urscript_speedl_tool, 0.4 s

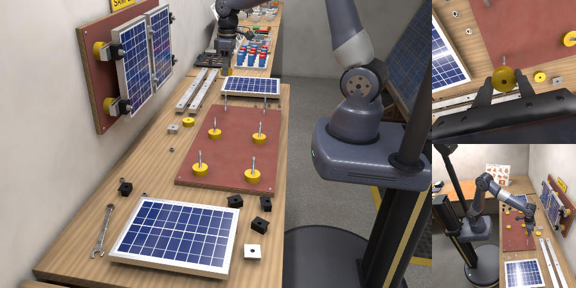R 41 424 1221, 0 100 0, -19 0 -98, 43. Base. Camera 604, 0 52 86, 100 -1 0

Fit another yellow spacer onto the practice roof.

speedl(in_tool([-0.002, 0.001, 0.123, 0.00, 0.00, 0.00]), a=5)
rq_move(174)
set_base([0.000, 0.000, 0.000])
